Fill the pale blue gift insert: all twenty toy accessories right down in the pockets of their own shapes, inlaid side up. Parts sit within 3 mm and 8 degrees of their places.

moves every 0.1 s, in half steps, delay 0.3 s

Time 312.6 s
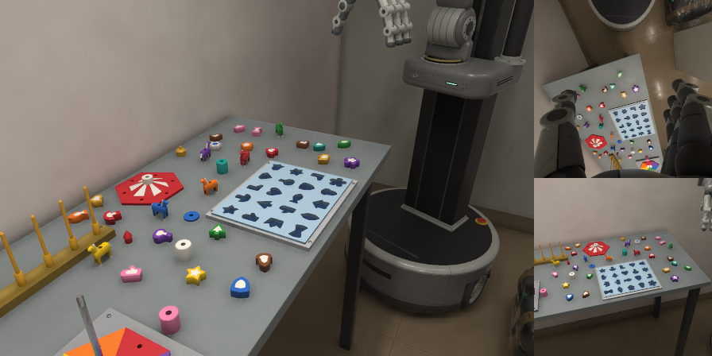C529 R559545508500600500565500424153t500408676i530590678m500590678r470590678e627463579

hold
Ri500503499r500503499
Ri500513494r500513494
Ri500520490r500520490
Ri500528483r500528483
Ri500522485r500522485
Ri500512491r500512491
Ri500506494r500506494
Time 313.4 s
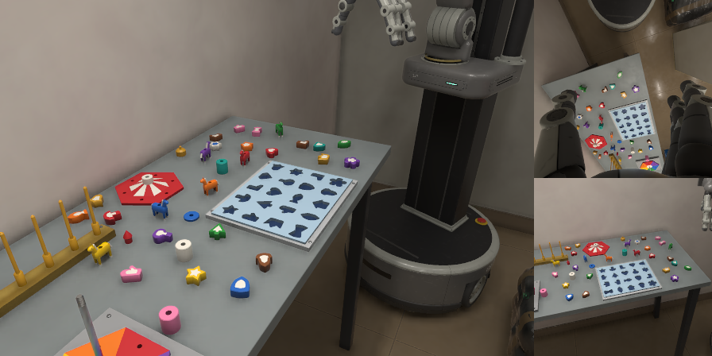C529 R559545508500600500565500424153t500408676i530605671m500590678r470605671e627463579

hold
Rt500501500m500499500
R507506492t500509500m500491500
R519514478500498500500t500512500m500488500
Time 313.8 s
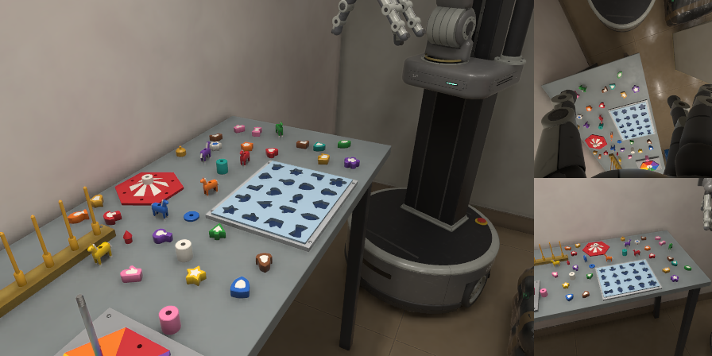C529 R559545508500600500565500424153t500407676i530622660m500590678r470622660e627463579

R535526460500496500500t500511500m500489500
R550538445500496500500t500509499m500490499
R562548431500496500500t500508499m500489499
R572556418500494500500t500507499m500489499
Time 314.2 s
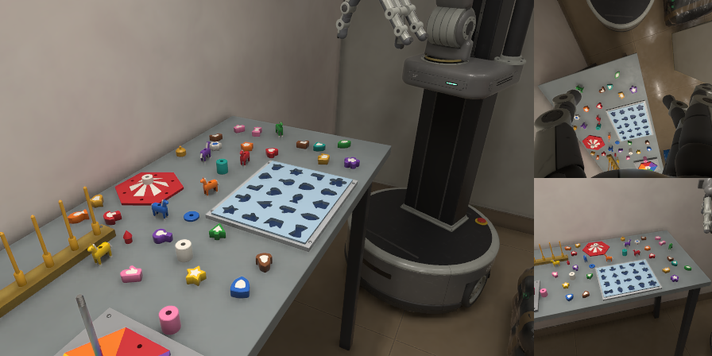C529 R562547505500600500565500424140t500417677i530619662m500580679r470619662e627463578

R578562410500492500500t500506500m500489500
R578564410497492501500t500507500m500494500
R577562412497492501500t500508500m500496500
R577562412498492499500t500509500m500498500
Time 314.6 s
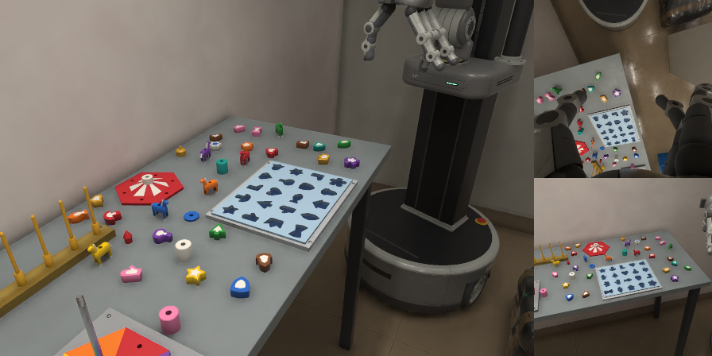C529 R576558489500600501568500427118t500426676i530619662m500567678r470619662e625464572

R578562410498494499500t500500501i500505496m500492501r500505496
R578564410497494501500t500508501i500502498m500481500r500502498
R578562410497492501500t500503500i500505495m500501500r500505495
R577562412498492499500t500505500i500504496m500500499r500504496
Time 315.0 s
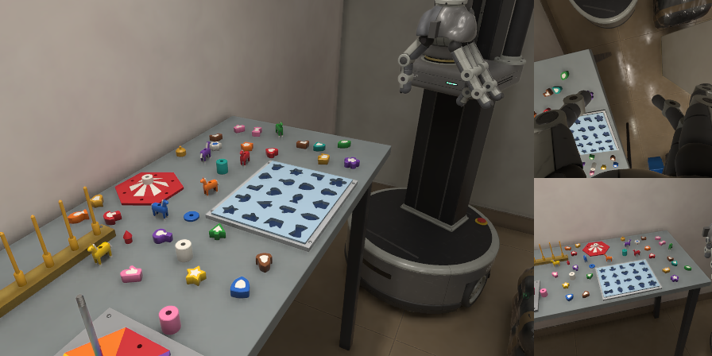C529 R593572469500600501572500431104t500434676i530619662m500561678r470619662e622469559

R571564420498494499500t500501499i500505496m500510500r500505496
R560562430497494501500m500506500
R545556447i500505496r500505496
R528546465i500504496m500502500r500504496
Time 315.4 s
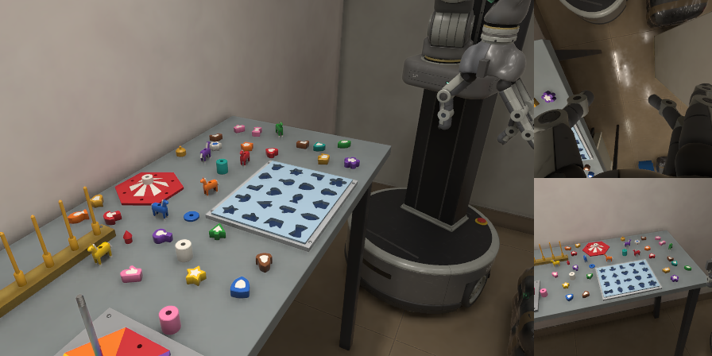C529 R608584452500600501575501434095t500437677i530619662m500555678r470619662e621478542

R512530482496498498500i500502498r500502498
R503510495498498499500
Rt500499500
hold
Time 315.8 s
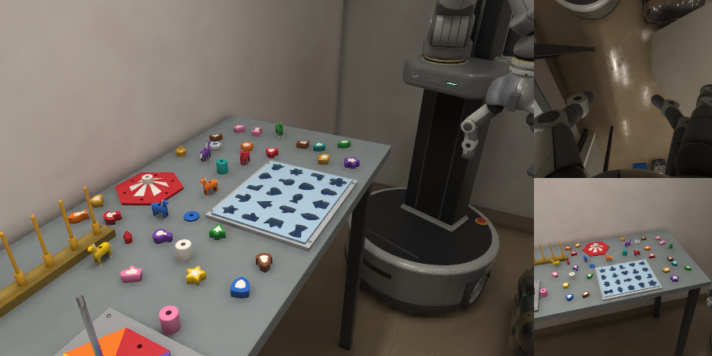C529 R619598440500600501577501436100t500438676i530624658m500561678r470624658e622488530

hold
hold
R500498500
R500488500e502486501
R500472500e502470501
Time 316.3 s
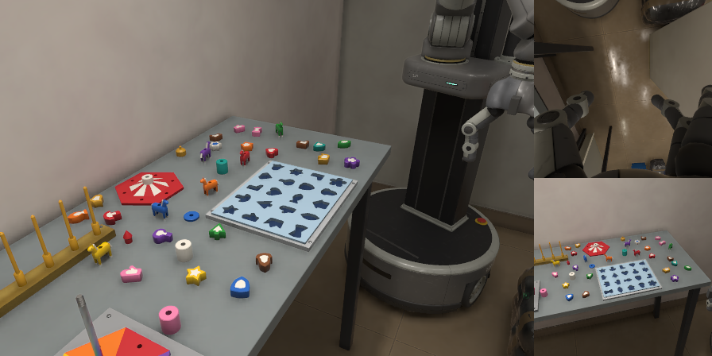C529 R619598439500600500577500437100t500437676i530624657m500561678r470624657e622488529

R500460500e502458501
R500458500e500456500
R500466500e500464500
R499482502e500480500
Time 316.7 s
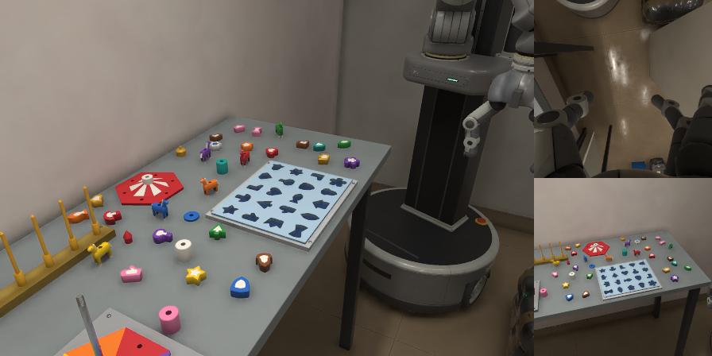C529 R619595439500600500577500437100t500437676i530624657m500561678r470624657e622485529

hold
R500500500
hold
hold
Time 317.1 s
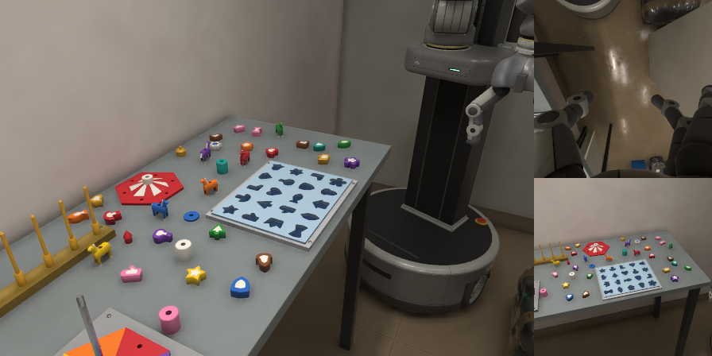C529 R619588440500600500577500437100t500437676i530624657m500561678r470624657e623478529

hold
B500500496
B500500488
B500500477
R497500501 B500500466
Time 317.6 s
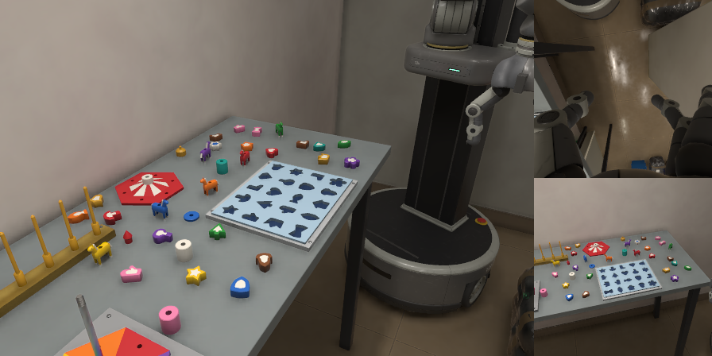C529 R619588439500600500577500437100t500437676i530624657m500561678r470624657e623478529

R497500501 B500500455
R497500503 B500500447
B500500439
R497498501 B500500433
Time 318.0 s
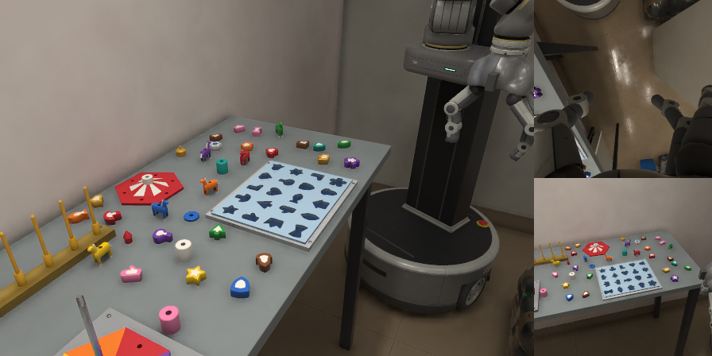C529 R609588442500600500573500432100t500437676i530624657m500561678r470624657e618478531

B500500428
B499500424
B499500422
B500500422
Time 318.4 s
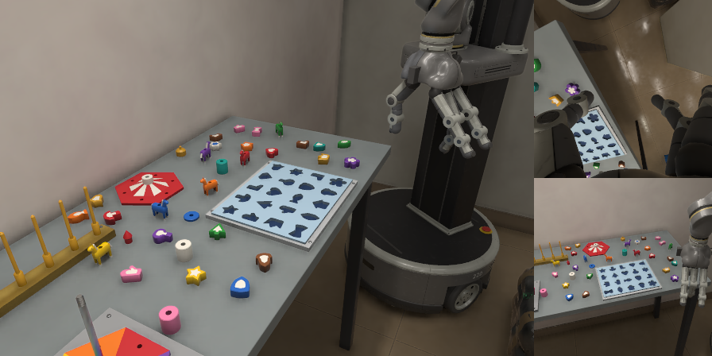C529 R576588456500600500557500418100t500437676i530624657m500561678r470624657e605478540

B500500424
B500500426
B500500430
B500500436
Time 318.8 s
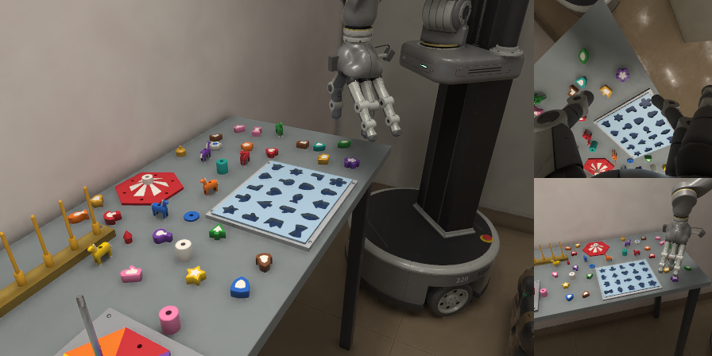C529 R543588479500600500536500407100t500437676i530624657m500561678r470624657e592478553

B500500443
R502500500 B500500452
B500500462
R501500498 B500500472
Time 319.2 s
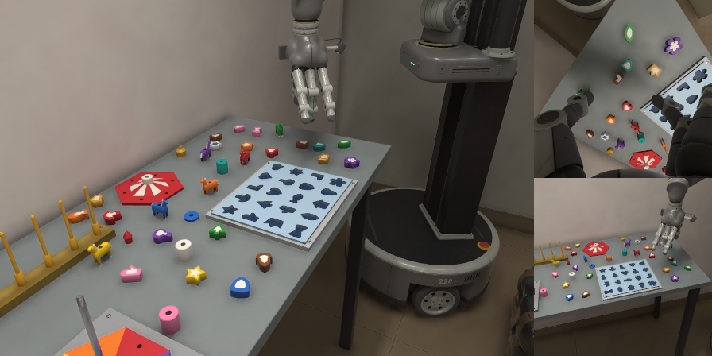C529 R520588505500600500516500401100t500437676i530624657m500561678r470624657e582478568

B500500482
R501500497
B505500505
B515500517
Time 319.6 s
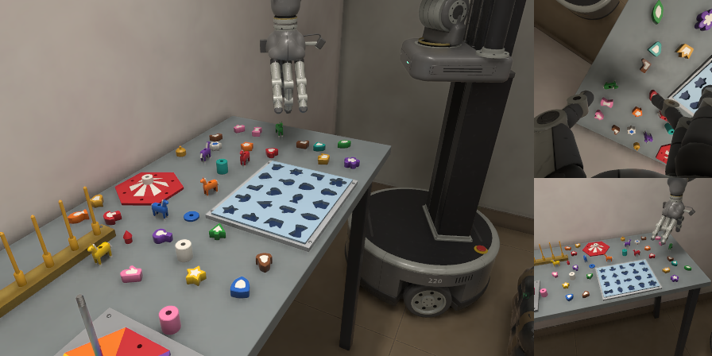C529 R510588520500600500506500400100t500437676i530624657m500561678r470624657e579478578

B527501529
R497502499 B537501540
R501500498 B545502549
R501500498 B553503557
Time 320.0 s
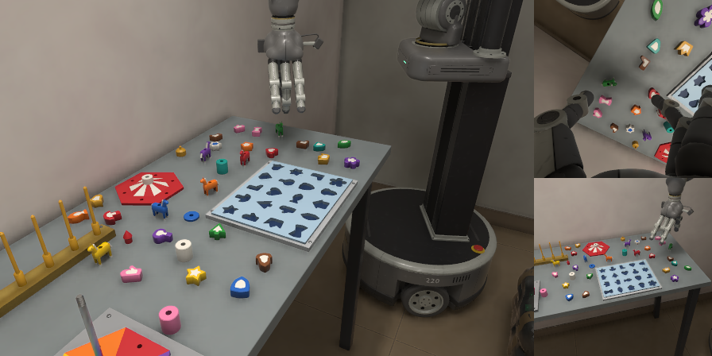C529 R509588518500600500507500400100t500437676i530624657m500561678r470624657e576478577

B559503563
B563504566
B564504570
B565504569
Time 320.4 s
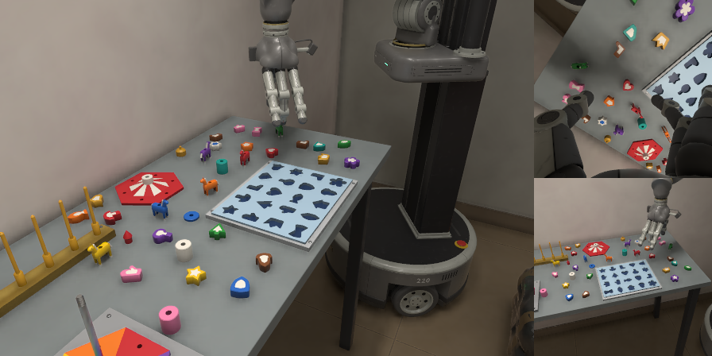C529 R504588495500600500524500403100t500437676i530624657m500561678r470624657e562478567

B564504568
R500500500 B561504565
B555503559
B549503551
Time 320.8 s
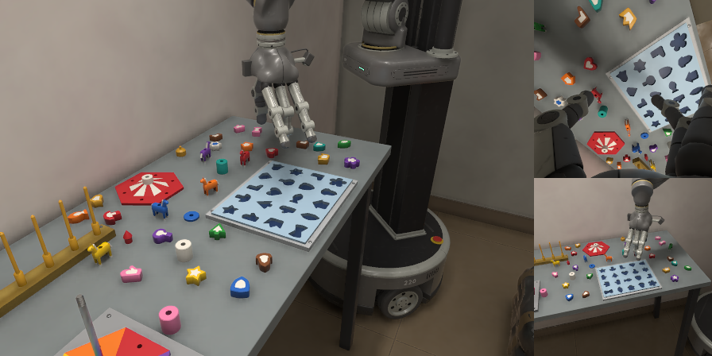C529 R501588470500600500541500409100t500437676i530624657m500561678r470624657e543478549

B541502543
R500498502 B531502532
R499498504 B521501522
R499498502 B510501510
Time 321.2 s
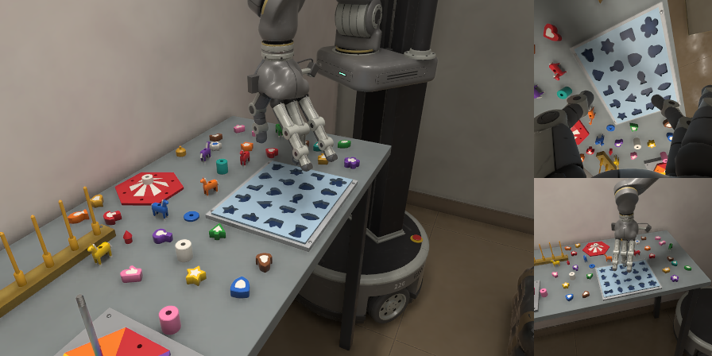C529 R505588442500600500559500419100t500437676i530624657m500561678r470624657e531478530

R498500501
hold
hold
hold
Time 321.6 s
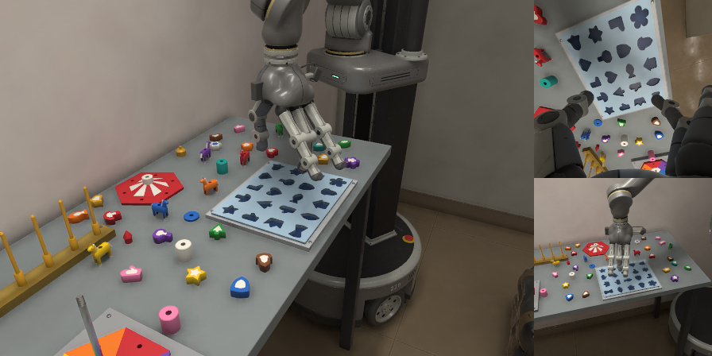C529 R506588434500600501563500423100t500437676i530624657m500561678r470624657e526478522

hold
B500500500
hold
hold
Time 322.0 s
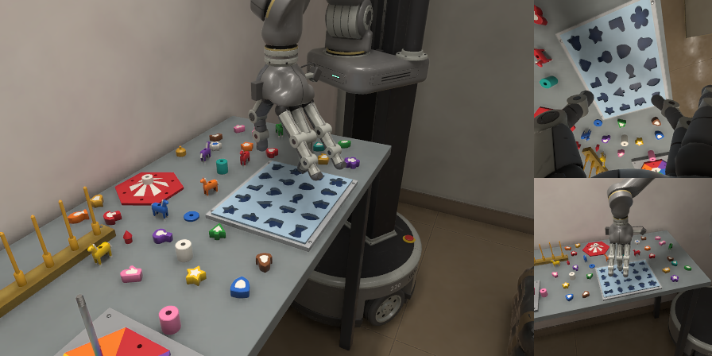C529 R506588435500600500563500423100t500437676i530624657m500561678r470624657e526478522

R498504512500512500500t500509500m500492500
R498508527500526500500t500512500m500488500
R497510543500542500500m500488500
R496514553500554500500t500507500m500488500
R495518565500566500500t500504500m500488500
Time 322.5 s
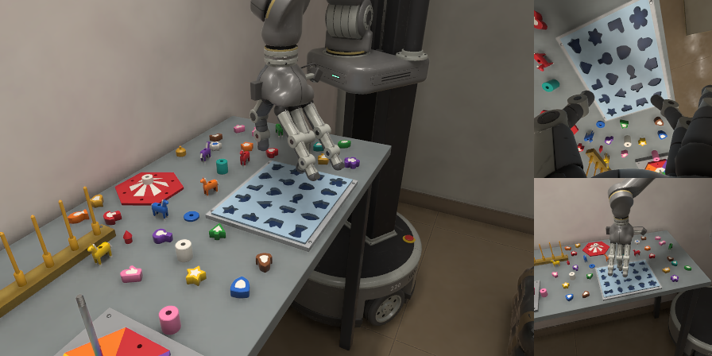C529 R505589437500600500558500419093t500440676i530624657m500557678r470624657e527477522

R496522574500576500500t500508500m500488500
R494522580500580500500t500511500m500489500
R495522578500578500500t500512500m500495500
R495522578500578500500t500503500
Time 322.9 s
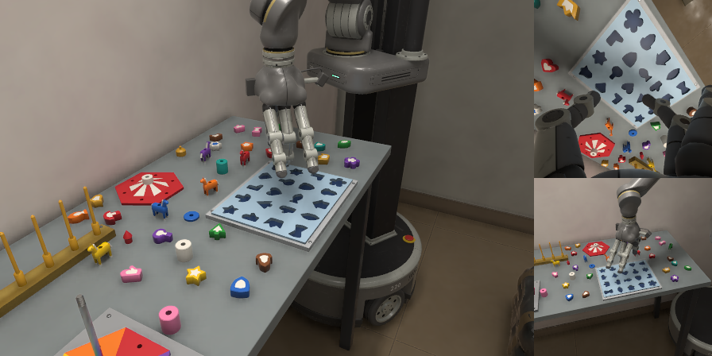C529 R505592447500600500524500403072t500449676i530624657m500544678r470624657e529472528

R495522578500580500500t500506499i500498502m500489498r500498502
R495522578502580501500t500503500i500500499m500498500r500500499
R495522578502578499500t500507499i500499501m500491498r500499501
R495518578501578498500t500515497i500495504m500483495r500495504
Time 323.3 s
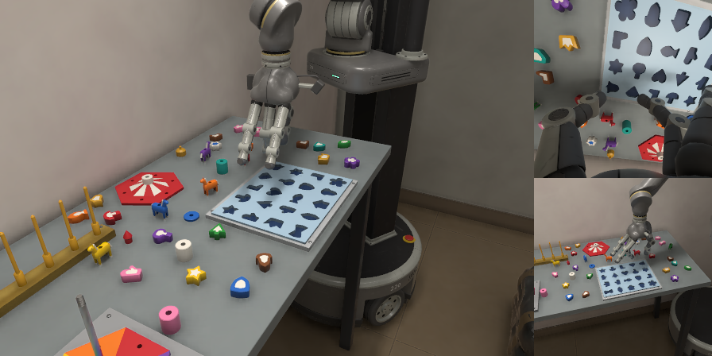C529 R503598466500600499457499410053t500459676i530624657m500535678r470624657e534465535

R496512576500578500500t500502500i500501499m500504500r500501499
R497512566502568501500m500509502
R498518554502554501500
R497518539502538501500
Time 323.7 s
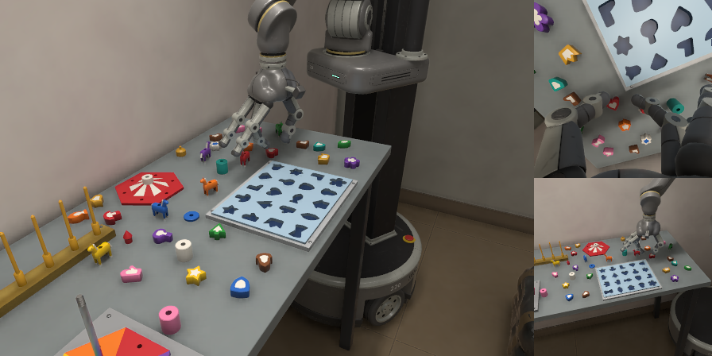C529 R502602484500600499413500451030t500468674i530622660m500521675r470622660e538461541

R499514525500524500500
R499508510500512500500
hold
R500500500
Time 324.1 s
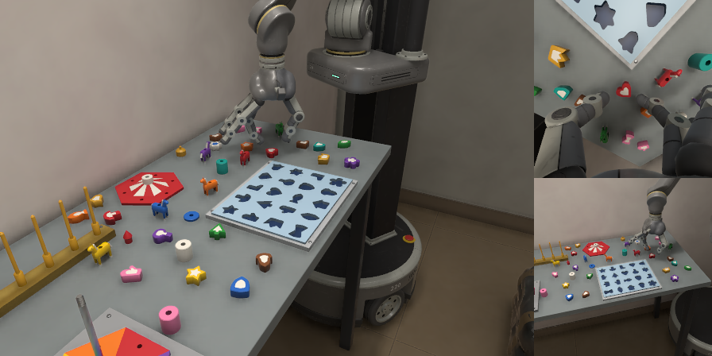C529 R502605494500600500401500486045t500465676i530624657m500533678r470624657e540460543

hold
hold
hold
hold
hold
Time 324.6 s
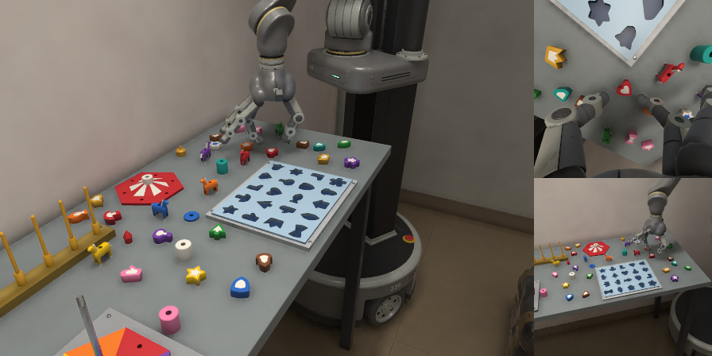C529 R502606495500600500401500489046t500464676i530624657m500533678r470624657e540460543

R499502498
R497506497
R497508497
R499510498500498500500
R500510500
R500510500500500500500
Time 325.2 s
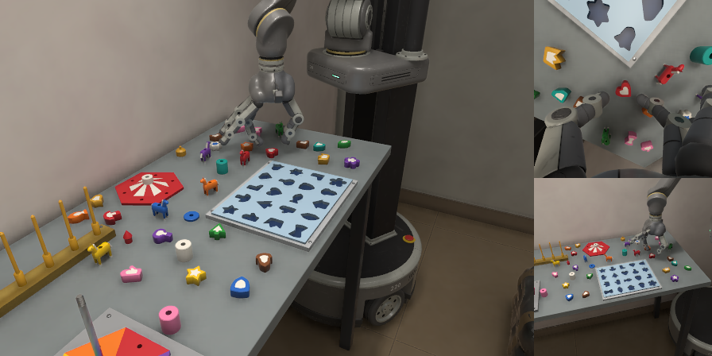C529 R501607495500600500401500489046t500464676i530624657m500533678r470624657e540460543

R500510500
R500512500
R500512500
R500510500
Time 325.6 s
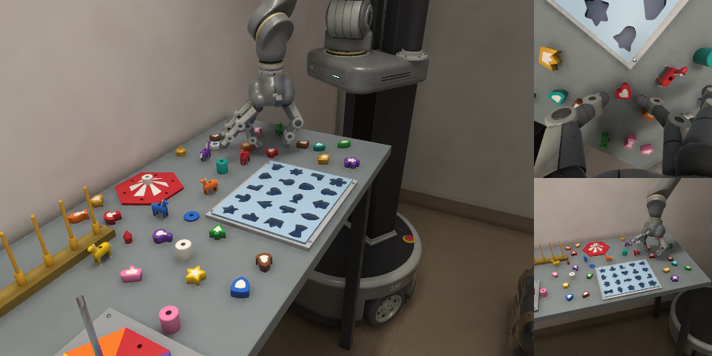C529 R501609494500600500401500489046t500464676i530624657m500533678r470624657e538461541

R500510500
R499512502
R499512502
R500510500
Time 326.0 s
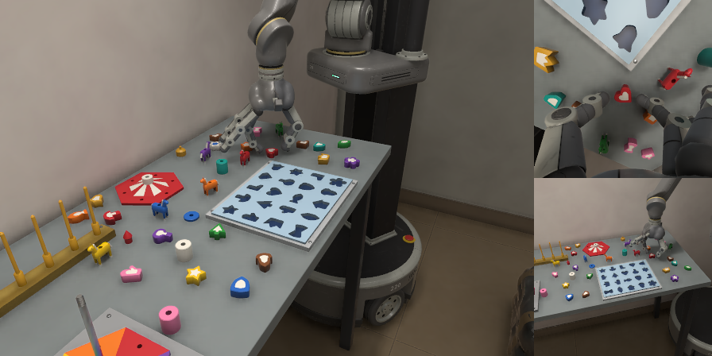C529 R501612494500600500401500489046t500464676i530624657m500533678r470624657e537462539

R500510500
R500500500
hold
hold
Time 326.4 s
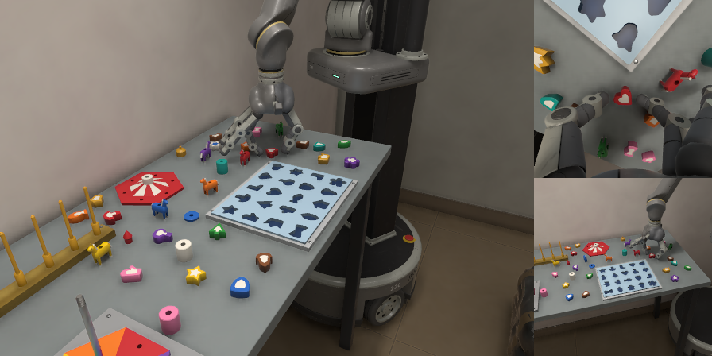C529 R501614494500600500401500489046t500464675i530624657m500533678r470624657e536463538

hold
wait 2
R500496500t500504500m500495500
R500494500
Rt500504500m500495500
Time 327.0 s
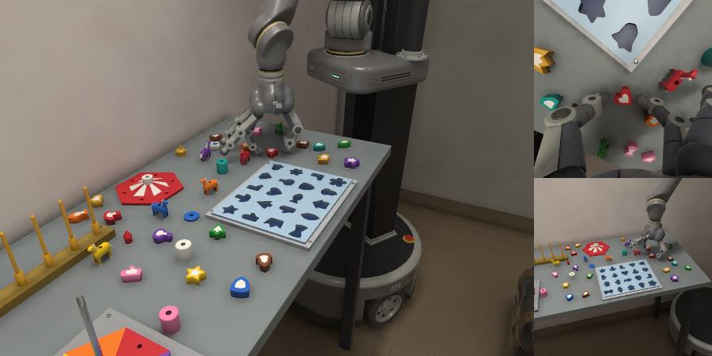C529 R501614494500600500401500489046t500464676i530624657m500534678r470624657e537463538

R500500500t500504500m500495500
Rt500504500m500495500
Rt500504500m500495500
Rt500504500m500495500
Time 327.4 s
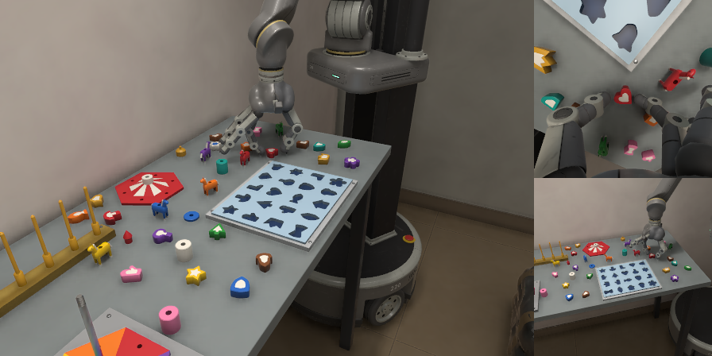C529 R501613494500600500401500489040t500467676i530624657m500530678r470624657e537463538

Rt500504500m500495500
Rt500501500m500499499
R500498500t500502499i500496504m500496498r500496504
R500492500i500495505r500495505
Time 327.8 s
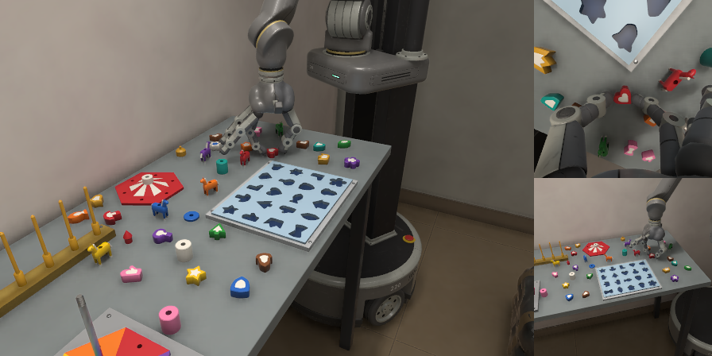C529 R501613494500600500401500489030t500471676i530624657m500524678r470624657e537463538

R501482498500498500500t500503499i500493506m500495499r500493506
R500468494500490500500i500494505r500494505
R500460487500476500500
R500460479500460500500i500496503r500496503
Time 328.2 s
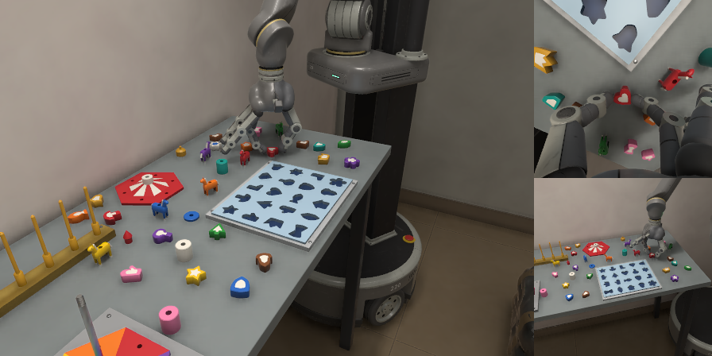C529 R501612494500600500401500488028t500472675i530621660m500523677r470621660e537463539

R499464468501448498500
R499478462501436498500
R500494458500428500500
R500502458500426500500i500498501r500498501
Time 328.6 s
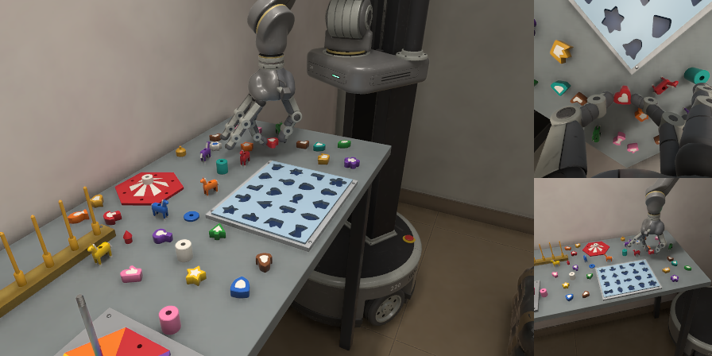C529 R501605492500600500404500471028t500472675i530616664m500523678r470616664e539460543

R500500458500426500500
R500500458500424500500i500498501r500498501
R501500456500424500500i500498501r500498501
R501500456500426500500
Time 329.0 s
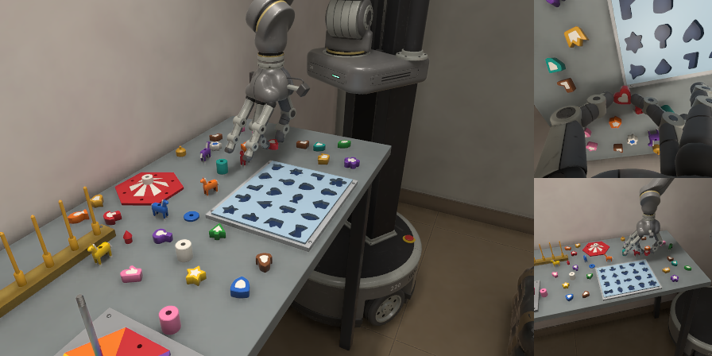C529 R501602483500600500432500427028t500472675i530613666m500523678r470613666e536462542

R500500458498426499500
R500500458498424499500
R500500458500424500500
R501500456500424500500
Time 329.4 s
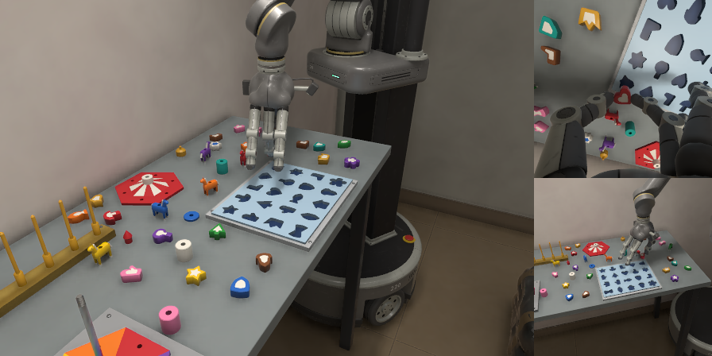C529 R501602473500600501483501401028t500472675i530611668m500523678r470611668e531465538

R500500458498426499500
R500500458498426501500
R500500458499426502500
R503500457500424500500
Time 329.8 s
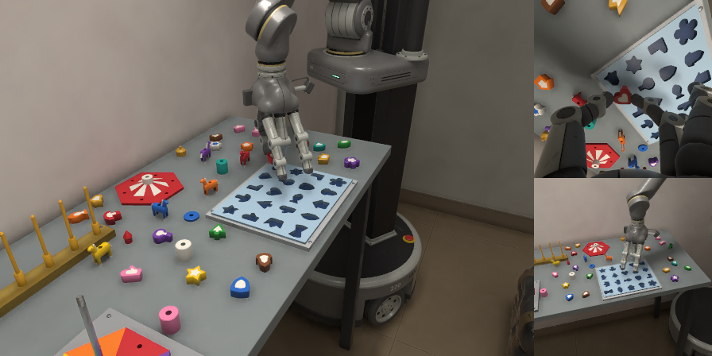C529 R501602462500600500547500412028t500472675i530610668m500523678r470610668e525469535

R500500458500424500500
R498502460500424500500
R500508458498426499500
R501520463498436499500
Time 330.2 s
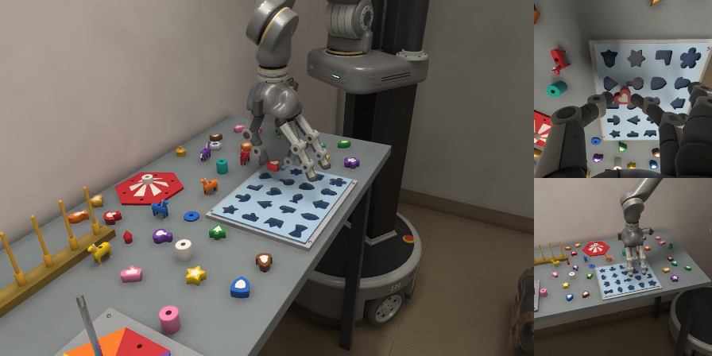C529 R502602454500600500584500446028t500472675i530610668m500523678r470610668e520474532

R501528471499448502500
R500526479499464502500
R502516486498478499500
R500506494498488499500
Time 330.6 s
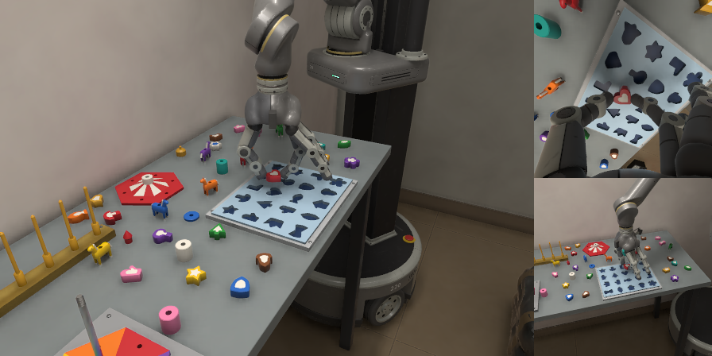C529 R502604445500600500600500498028t500472675i530610668m500523678r470610668e514481527

hold
hold
hold
hold
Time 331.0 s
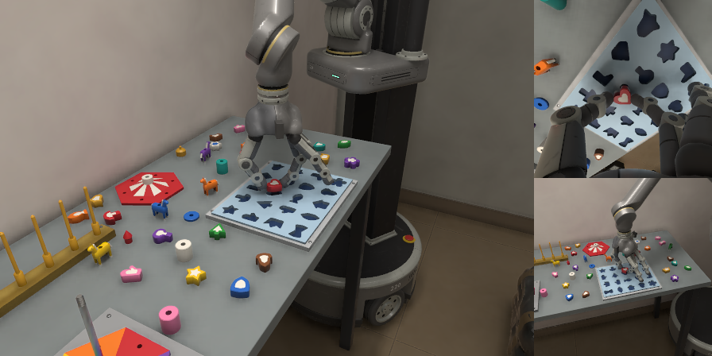C529 R502608442500600500598500518028t500472675i530610668m500523678r470610668e512485524

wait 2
R500504500502500501500
R498506499
R498506499
R500506500
R502508501
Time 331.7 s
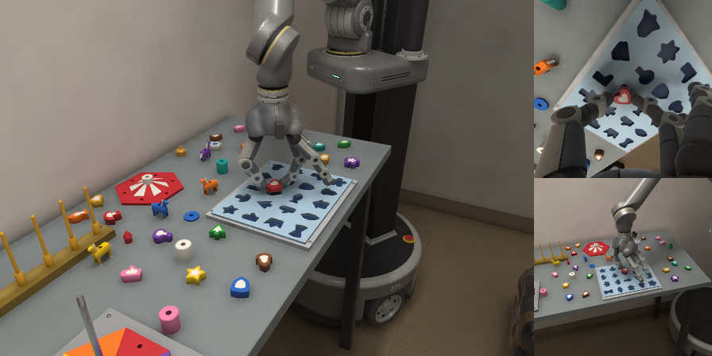C529 R502609442500600500598500518028t500472675i530610668m500523678r470610668e512485524

R500508500
hold
R500500500
hold
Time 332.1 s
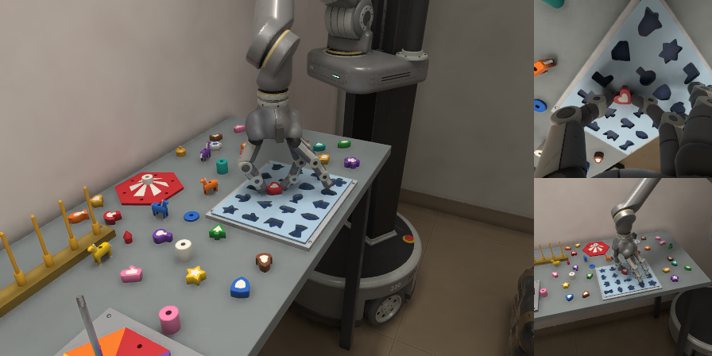C529 R502610442500600500598500518028t500472675i530610668m500523678r470610668e512486523

hold
Rt500502500m500498500
R500498500t500501500m500500501
Rt500498500m500502500
R500496500500502500500t500497500m500503500
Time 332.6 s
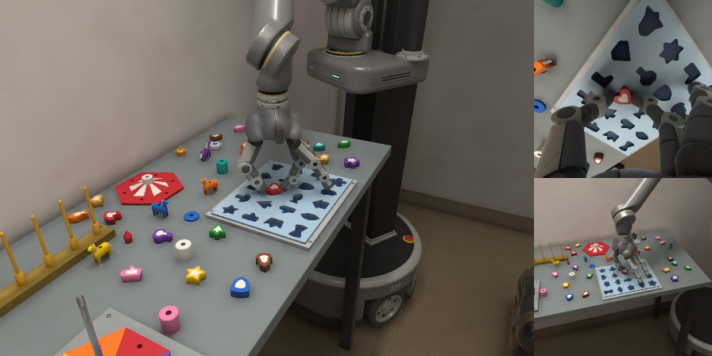C529 R502610442500600500598500518028t500472675i530610668m500523678r470610668e512486523

R498488501500512500500t500495500m500504499
R493480502498524499500t500492500i500504497m500509500r500504497
R489470503498538501500t500492500i500509494m500510500r500509494
R484462504498552501500i500511492m500508500r500511492
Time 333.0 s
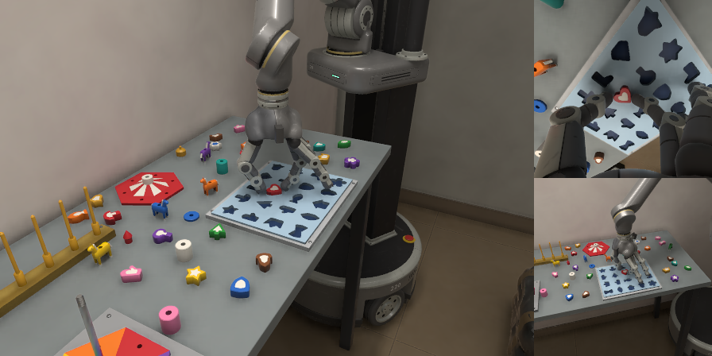C529 R501610442500600500599500517033t500470676i530610668m500525678r470610668e512486523

R483470501496564501500i500509493r500509493
R479486500494572500500i500506495m500502500r500506495
R475496499494574498500
R474498496494576498500i500502498r500502498
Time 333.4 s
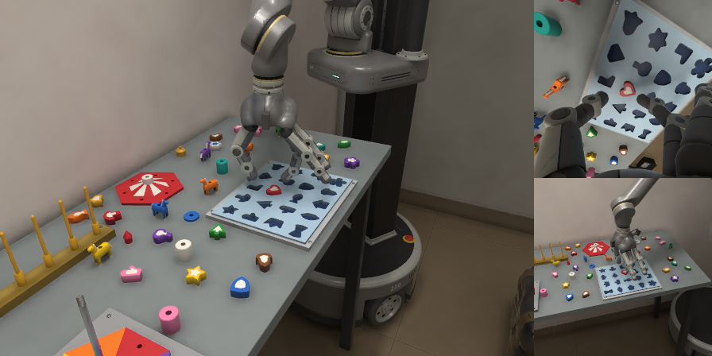C529 R499603442499600498599501483050t500462676i530620661m500535678r470620661e515482526

R473500492494576498500
R472500489494574498500
R470500489492574498500
R469498486492574498500
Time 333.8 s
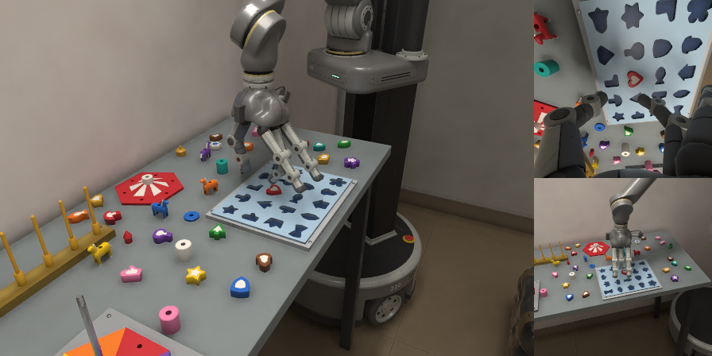C529 R493602441498600495573498432052t500461676i530624658m500536678r470624658e517480526

R467500484493574496500
R468500482491576495500
R466500481491576495500
R465498477491574495500
